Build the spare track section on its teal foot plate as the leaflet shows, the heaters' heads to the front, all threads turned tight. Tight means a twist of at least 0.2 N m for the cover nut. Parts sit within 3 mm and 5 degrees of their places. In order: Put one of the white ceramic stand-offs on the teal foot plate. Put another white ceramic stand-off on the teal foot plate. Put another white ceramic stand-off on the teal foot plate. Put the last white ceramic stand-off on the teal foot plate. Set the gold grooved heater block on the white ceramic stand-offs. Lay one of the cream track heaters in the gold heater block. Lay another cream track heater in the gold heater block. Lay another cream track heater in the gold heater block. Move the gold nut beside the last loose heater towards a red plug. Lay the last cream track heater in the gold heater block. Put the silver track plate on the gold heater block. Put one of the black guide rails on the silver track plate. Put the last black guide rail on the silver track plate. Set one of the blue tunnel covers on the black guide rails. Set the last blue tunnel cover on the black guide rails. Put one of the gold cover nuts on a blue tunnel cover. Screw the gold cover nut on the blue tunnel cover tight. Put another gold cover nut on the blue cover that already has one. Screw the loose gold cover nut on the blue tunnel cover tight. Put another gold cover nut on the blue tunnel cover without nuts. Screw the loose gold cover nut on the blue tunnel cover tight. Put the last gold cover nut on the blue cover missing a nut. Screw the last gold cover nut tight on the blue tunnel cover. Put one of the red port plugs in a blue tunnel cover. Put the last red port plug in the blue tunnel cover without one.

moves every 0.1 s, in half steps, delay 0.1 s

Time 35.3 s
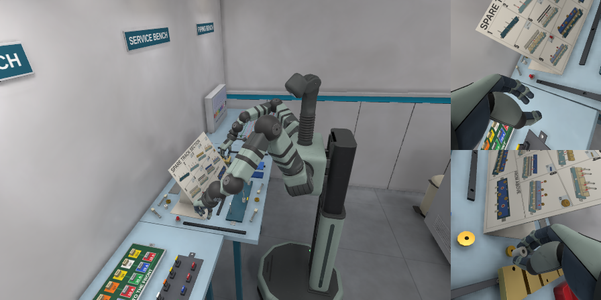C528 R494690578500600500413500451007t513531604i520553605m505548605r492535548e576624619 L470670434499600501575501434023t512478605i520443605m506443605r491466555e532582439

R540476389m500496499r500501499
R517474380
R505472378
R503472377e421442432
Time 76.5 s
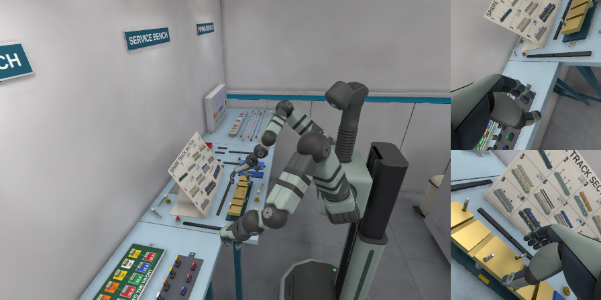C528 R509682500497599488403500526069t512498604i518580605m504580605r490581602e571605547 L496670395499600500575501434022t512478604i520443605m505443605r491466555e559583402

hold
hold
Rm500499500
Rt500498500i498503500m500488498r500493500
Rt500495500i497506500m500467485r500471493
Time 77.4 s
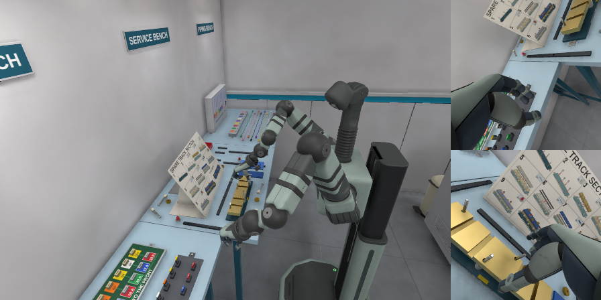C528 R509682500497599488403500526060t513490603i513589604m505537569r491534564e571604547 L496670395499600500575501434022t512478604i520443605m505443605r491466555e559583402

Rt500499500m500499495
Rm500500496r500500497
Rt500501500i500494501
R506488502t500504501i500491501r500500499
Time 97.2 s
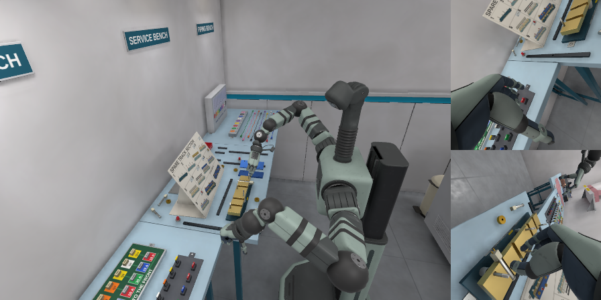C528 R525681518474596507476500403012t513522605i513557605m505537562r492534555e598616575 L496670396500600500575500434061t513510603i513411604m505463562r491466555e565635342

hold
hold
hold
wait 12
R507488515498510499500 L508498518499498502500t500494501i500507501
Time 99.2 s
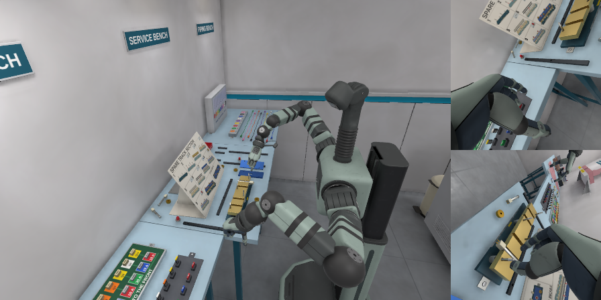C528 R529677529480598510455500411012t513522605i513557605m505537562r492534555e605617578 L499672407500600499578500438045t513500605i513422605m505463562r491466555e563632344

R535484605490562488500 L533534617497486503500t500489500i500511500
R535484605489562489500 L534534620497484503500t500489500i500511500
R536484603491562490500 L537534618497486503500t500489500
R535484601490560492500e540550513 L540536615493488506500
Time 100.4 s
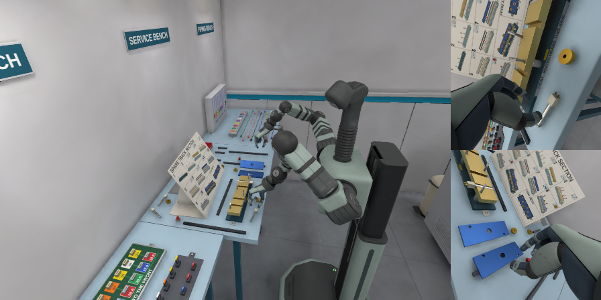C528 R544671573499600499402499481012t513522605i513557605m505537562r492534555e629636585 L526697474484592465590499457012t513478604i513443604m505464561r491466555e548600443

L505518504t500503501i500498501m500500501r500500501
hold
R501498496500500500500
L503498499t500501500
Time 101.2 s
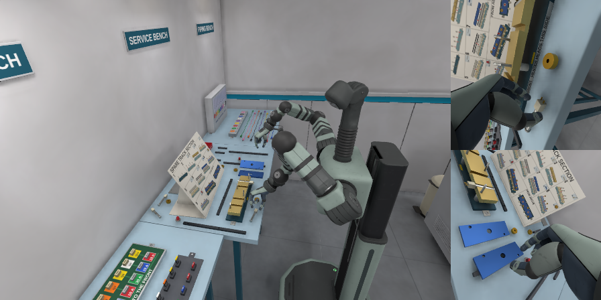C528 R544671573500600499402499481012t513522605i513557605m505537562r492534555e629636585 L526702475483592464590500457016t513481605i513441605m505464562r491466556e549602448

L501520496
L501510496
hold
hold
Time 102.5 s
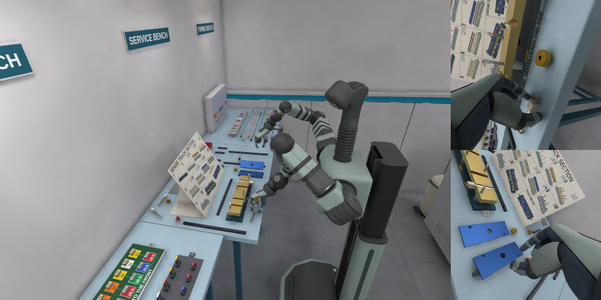C528 R544671573500600499402499481012t513522605i513557605m505537562r492534555e629636585 L526705474483592465590500456016t513481605i513441605m505464562r491466556e548605449

Lt500495500i500505500
Lt500495500i500505500
Lt500495500i500505500
Lt500495500i500506500
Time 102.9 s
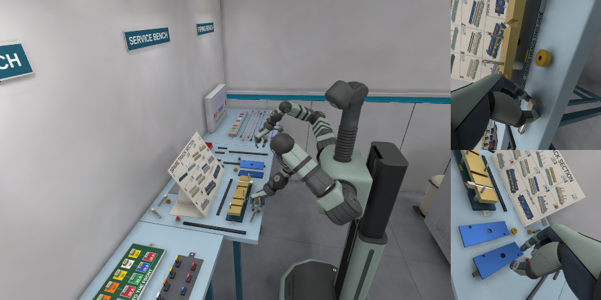C528 R544671573500600499402499481012t513522605i513557605m505537562r492534555e629636585 L526705474483592465590500456007t512475605i513446606m505464562r491466556e548605449

Lt501494500i501506500
Lt501494498i501507498r500500499
Lt502486494i503514494m500500498r500500498
L501500496t502481492i503518491m500500497r500500497
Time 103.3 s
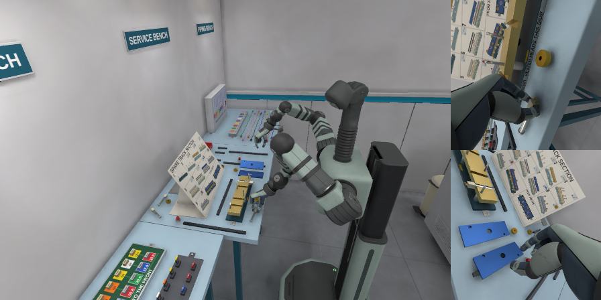C528 R544671573500600499402499481012t513522605i513557605m505537562r492534555e629636585 L526705474483592465590500456003t512472605i513450606m505464562r491466555e548605449

L501484496t501487495i502513495e496494488
L501462498t501491497i502509497m500500497r500500498
L497442501500514500500r500500498
L494426504500532500500m500500497r500500498
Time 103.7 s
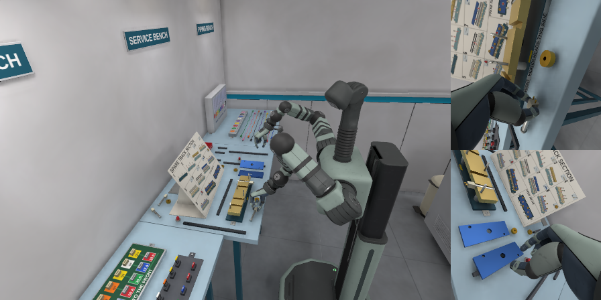C528 R543671573500600499402499481012t513522605i513557605m505537562r492534555e629636585 L526700474482592465589500455002t512472604i514450605m505463559r491466552e548600444

L492428505500546500500i501509497r500500498
L489438507500554500500t501489497i501510497m500500497r500500498
L486450508499558502500t501487496i501512496r500499498
L488460510499560502500t501488496m500500498r500499498e466506397
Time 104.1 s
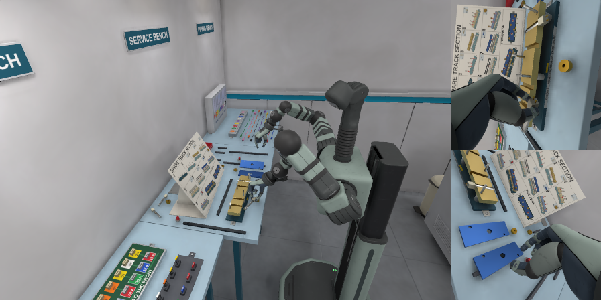C528 R544671573499600499402499481012t513522605i513557605m505537562r492534555e629636585 L524687476473592472571500430003t512472604i514450605m505463556r491466550e547593428

L488476508499560502500t501491497i501509497m500499498r500499498e459526399
L486488508499558502500e457540405
L486504508500558500500r500499499e459550416
L486516508500560500500t502490497i502510497e461558428
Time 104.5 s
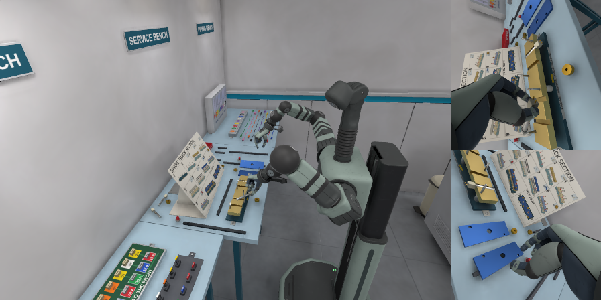C528 R544671573500600499402499481012t513522605i513557605m505537562r492534555e629636585 L520681480461592489529500404003t512472604i513450605m505462553r491465547e537600402

L486526508499560502500t502487496i502512496e463564439
L486532508499560502500t502485495i503514494
L490534505499550502500t502483494i503516493
L492532504501536503500t502481493i503518492
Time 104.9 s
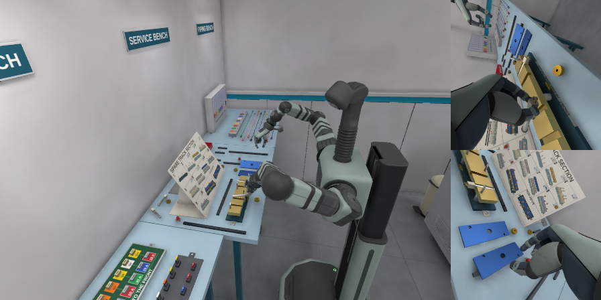C528 R543671573500600499402499481012t513522605i513557605m505537562r492534555e629637585 L516687482460591506486500401003t513471604i514450605m505462553r491464547e530612392

L497522501502520501500t502482493i501517493
Lt502489496i498511496m500500499
Lt505492498i498509497
hold
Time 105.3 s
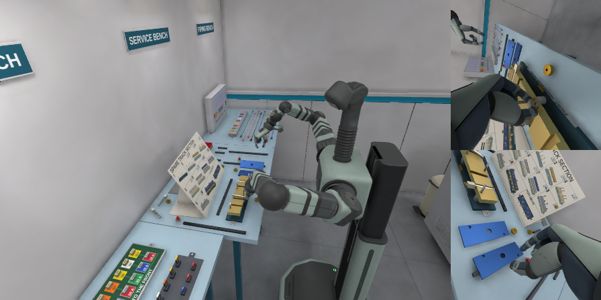C528 R543671573500600499402499481012t513522605i513557605m505537562r492534555e629637585 L515691483461591512473501404002t511471604i513450605m505462553r491464547e529616391

Li501509497
L501504496500498504500t501490497
L503510497501496509500
L503512497501496509500
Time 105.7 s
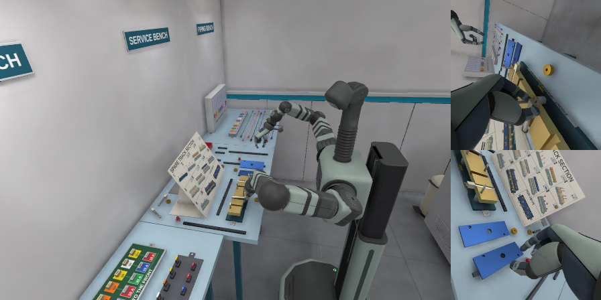C528 R544671573500600499402499481012t513522605i513557605m505537562r492534555e629637585 L516691483459591512474501404003t514472605i513450605m505462552r491464547e529616391

L503512497
L501512496
L501512496
L501508498
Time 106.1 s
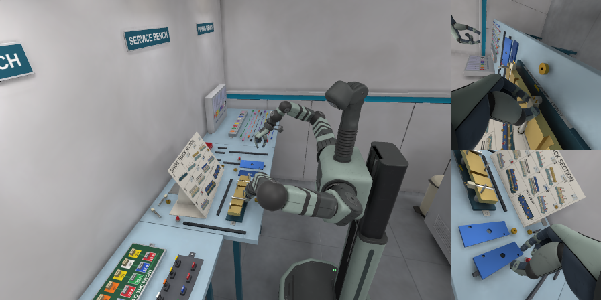C528 R544671573500600499402499481012t513522605i513557605m505537562r492534555e629637585 L516694483456589511475500403003t513472604i513450605m505462552r491464547e528617392

hold
hold
L499496497499500491500
L497496497497498484500
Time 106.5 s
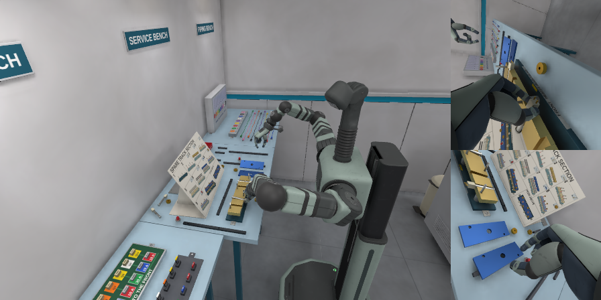C528 R544671573500600499402499481012t513522605i513557605m505537562r492534555e629637585 L516695483456589511475500403003t512472604i513450605m505462552r491464547e528617392

L496496499496496482500
L496496499496496482500
L499496497498498489500
hold
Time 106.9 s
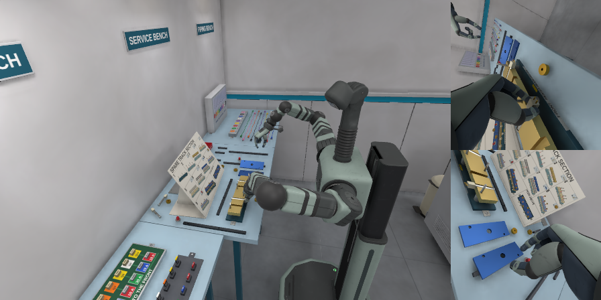C528 R544671573500600499402499481012t513522605i513557605m505537562r492534555e629637585 L515695483468594508477501403003t512471604i513450605m505462552r491464547e528617393

hold
L501500496t502493498i501507498
Lt500498499i500502499
Lt500501500i500499500
hold
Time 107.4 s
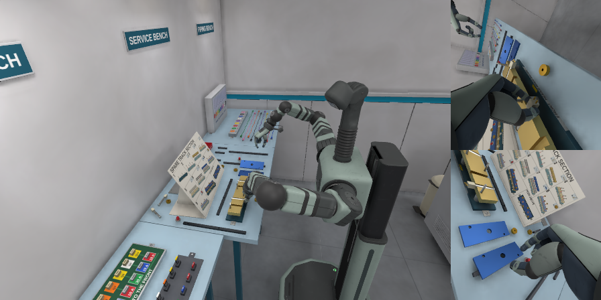C528 R544671573500600499402499481012t513522605i513557605m505537562r492534555e629637585 L515695483469595508477500403004t512472604i513449605m505462552r491464547e528617393

Lt500501500
Lt500501500i500499500
Lt501503500i500497500
Lt501505500i500495500m500501502r500501502
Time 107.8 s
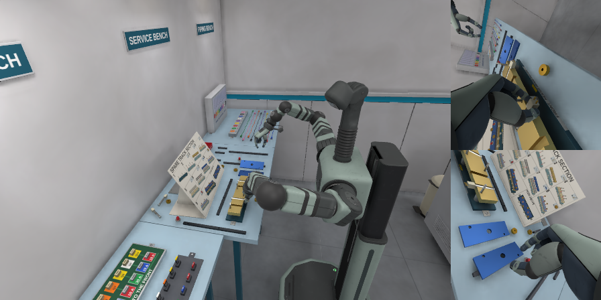C528 R544671573500600499402499481012t513522605i513557605m505537562r492534555e629637585 L515695483469595508477500403007t512474604i513446606m505462552r491464547e528617393

Li500497500m500501503r500502505
Lm500500505r500502505
L501496498t500501500m500500505r500501505
L501484498m500500503r500500504
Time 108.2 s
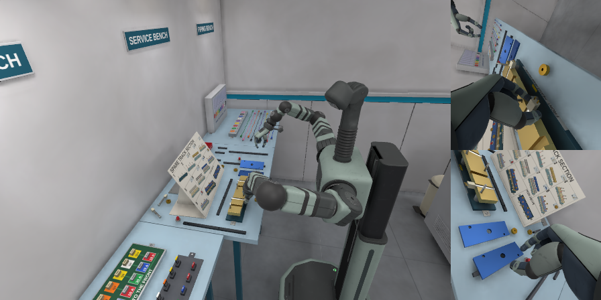C528 R544671573500600499402499481012t513522605i513557605m505537562r492534555e629637585 L515695483469595508477500403012t513478604i513443606m505463556r491466552e528617393

L501470498m500501504
L503454499e510484491
L503444499
L501450498m500500502
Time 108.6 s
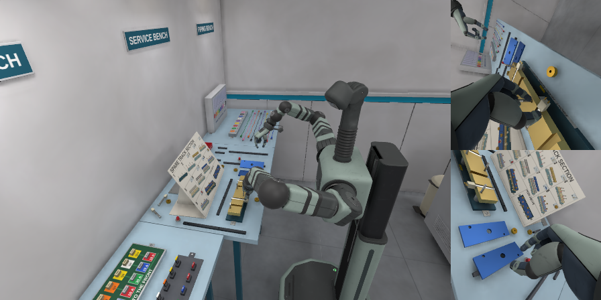C528 R544671573500600499402499481012t513522605i513557605m505537562r492534555e629637585 L515687483469595508477500403012t513478604i513443606m505464561r491466555e529614392

L501462498m500499501
L501478498m500499501
hold
hold
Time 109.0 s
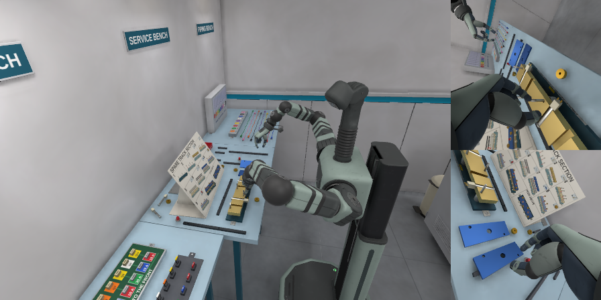C528 R544671573500600499402499481012t513522605i513557605m505537562r492534555e629637585 L515681483469595508477500403012t513478604i513443606m506463562r491466555e532610391

hold
L498488482501496498500
L495478462501488496500
L487480431500476494500
L481486403499466491500
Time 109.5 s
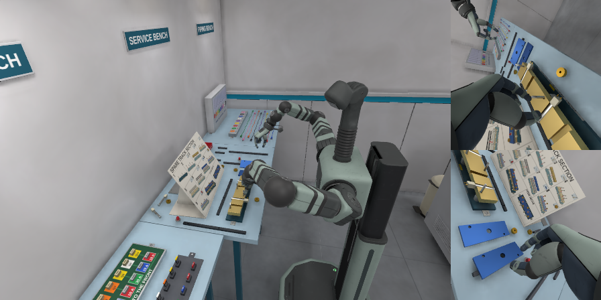C528 R543671573500600499402499481012t513522605i513557605m505537562r492534555e629637585 L514678479470595507481501402012t513478604i513443606m506463562r491466555e534610387

L474488386498460489500
L473486379499458487500e544526410
L474486377500456487500
L472488374502456488500
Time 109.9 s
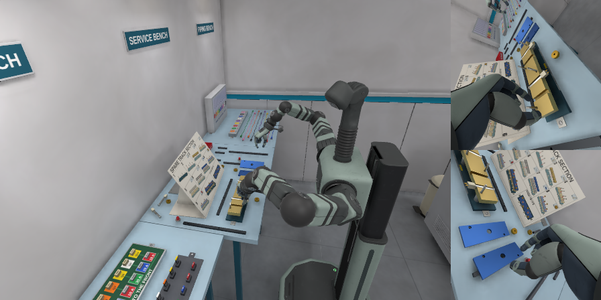C528 R544671573499600499402499481012t513522605i513557605m505537562r492534555e629637585 L509676456477597499510501401012t513478604i513443606m506463562r491466555e543613368

L472488374502456488500
L474488375503456486500
L472486376504456489500
L472486376506458489500
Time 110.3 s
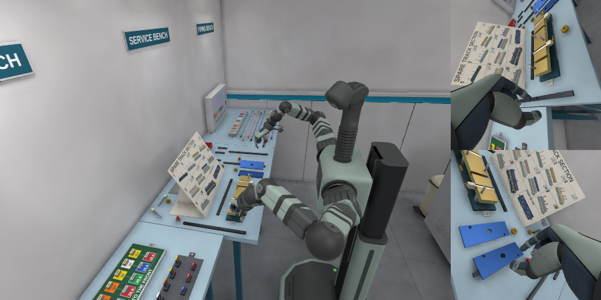C528 R544671572500600499402499481012t513522605i513557605m505537562r492534555e629637585 L503673428488599496543501410012t513478604i513443606m506463562r491466555e555622351

L474488381506458489500
L477490391505462491500
L482490412502470494500
L487492438501478496500
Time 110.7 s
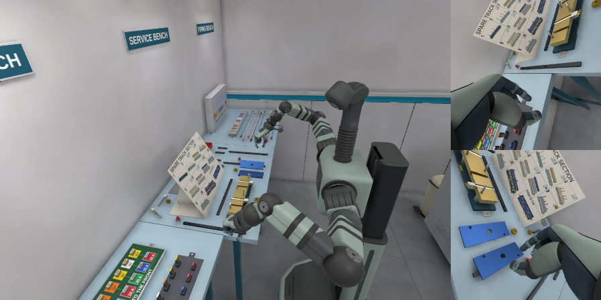C528 R543671572500600499402499481012t513522605i513557605m505537562r492534555e629637585 L497671403497600499568502427012t513478604i513443606m506463562r491466555e564634343

L493494467501488498500
hold
hold
hold
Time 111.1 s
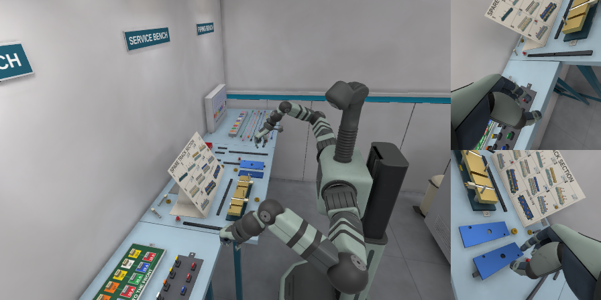C528 R543671572500600499402499481012t513522605i513557605m505537562r492534555e629636585 L496670394499600500576501434012t513478604i513443606m506463562r491466555e565636342

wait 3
L502498501
hold
L502498501
hold
hold
B503500500
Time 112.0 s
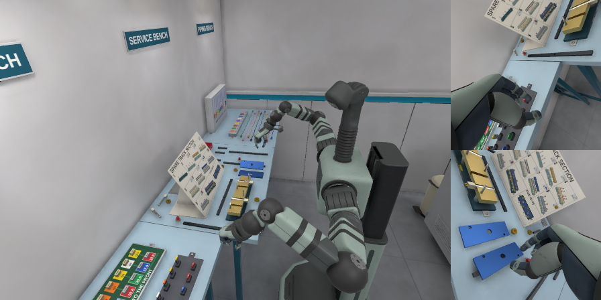C528 R543671572500600499402499481012t513522605i513557605m505537562r492534555e629636585 L495670395499600500575501434012t513478604i513443606m506463562r491466555e565636342

B511500500
B523499500
B535499499
B544499499
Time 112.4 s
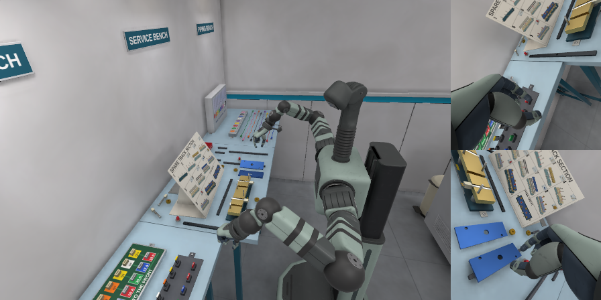C528 R540670573499600500402499481012t513522605i513557605m505537562r492534555e625636587 L492669396498600500575502434012t513478604i513443606m506463562r491466555e560636344

B550498499
B553498500
B552498500
B549499499
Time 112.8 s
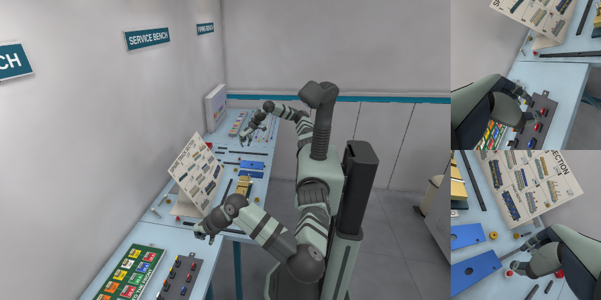C528 R516671581500600499402500481012t513522605i513557605m505537562r492534555e599636594 L467670404499600500575501434012t513478604i513443606m506463562r491466555e534636351

B543499499
B534499499
B523499500
B511500500
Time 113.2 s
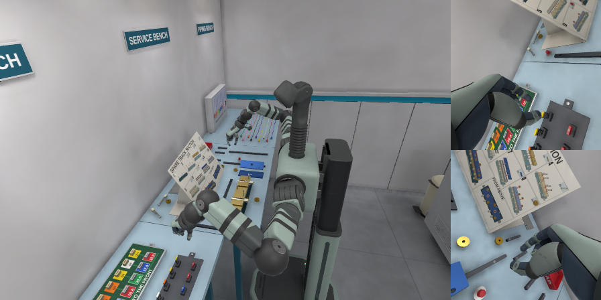C528 R500671586500600499402500481012t513522605i513557605m505537562r492534555e587637598 L451670409499600500575501434012t513478604i513443606m506463562r491466555e521636355

hold
hold
hold
hold
